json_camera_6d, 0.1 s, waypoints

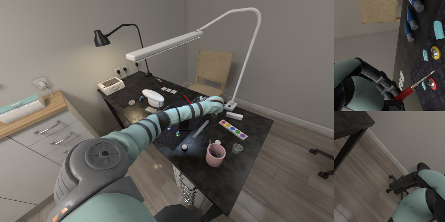R 474 291 265, 12 74 66, 71 -53 46, 81, tips 13 -10 103, 18 89 104, 3 90 105. L 173 -44 739, -61 29 74, -34 75 -57, 5, tips 13 -29 105, 20 -45 106, 6 -48 106. Base. Head 46 35. Camera 586, -12 -74 -66
{"right": {"position": [0.474, 0.291, 0.265], "rotation": [-0.695, -0.415, 0.587, 0.709, -0.532, 0.463], "gripper": 0.081, "thumb": [0.013, -0.010, 0.103], "index": [0.018, 0.089, 0.104], "middle": [0.003, 0.090, 0.105]}, "left": {"position": [0.173, -0.044, 0.739], "rotation": [0.719, 0.599, 0.352, -0.342, 0.746, -0.571], "gripper": 0.005, "thumb": [0.013, -0.029, 0.105], "index": [0.020, -0.045, 0.106], "middle": [0.006, -0.048, 0.106]}, "base": [0.000, 0.000, 0.000], "head": [0.803, 0.614]}

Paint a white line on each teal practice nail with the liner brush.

{"right": {"position": [0.474, 0.291, 0.265], "rotation": [-0.695, -0.415, 0.588, 0.709, -0.533, 0.462], "gripper": 0.081, "thumb": [0.013, -0.010, 0.103], "index": [0.018, 0.089, 0.104], "middle": [0.003, 0.090, 0.105]}, "left": {"position": [0.121, -0.032, 0.734], "rotation": [0.715, 0.609, 0.344, -0.341, 0.733, -0.589], "gripper": 0.000, "thumb": [0.016, -0.039, 0.102], "index": [0.019, -0.039, 0.104], "middle": [0.005, -0.044, 0.103]}, "base": [0.000, 0.001, -0.001], "head": [0.799, 0.616]}
